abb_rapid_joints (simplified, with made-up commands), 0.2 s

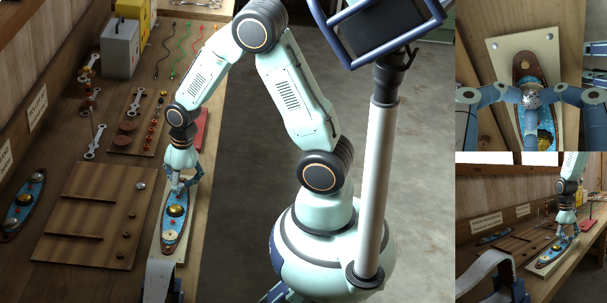R joints 29 19 128 8 26 -167, 312 -183 32, -1 0 -100, -66 75 0, 23, tips 0 -20 133, 16 10 133, -17 9 133. Torso joints 273. Base. Camera 379 1095 1090, -12 -80 -59, -99 9 8
MoveAbsJ [28.7,19.4,127.6,8.2,26.4,-167.5], v10, fine, tool0;
g_MoveTo 23.2;
Set_thumb [0.0,-20.1,133.0];
Set_index [16.3,10.2,133.2];
Set_middle [-17.0,9.5,133.3];
Set_torso [272.8];
Set_base [0.0,0.0,0.0];

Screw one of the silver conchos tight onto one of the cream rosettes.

MoveAbsJ [28.7,19.4,127.6,8.2,26.3,-167.6], v10, fine, tool0;
g_MoveTo 7.9;
Set_thumb [0.0,-17.1,131.0];
Set_index [12.3,7.2,130.2];
Set_middle [-12.0,7.4,130.3];
Set_base [0.0,0.2,0.0];
